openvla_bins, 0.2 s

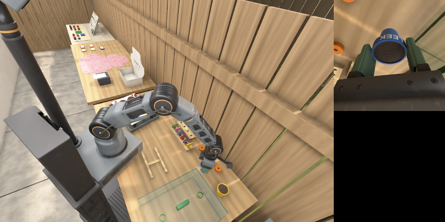R 212 295 872, -6 74 67, -33 62 -71, 56. Base. Camera 1691, 6 -74 -67

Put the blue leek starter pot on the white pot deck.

96 101 147 130 114 114 136 128 128 128
